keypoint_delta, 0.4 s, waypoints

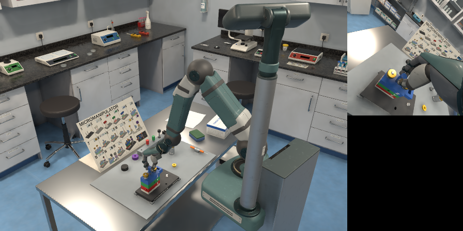R -115 971 1211, -5 100 -6, -79 -1 61, 10, tips 16 35 124, 23 60 125, 7 60 125. Base. Camera 1125, 0 49 87, 100 0 0

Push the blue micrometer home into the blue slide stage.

R500511500491500507507500494t502517494i499492497m499492497 B500500500
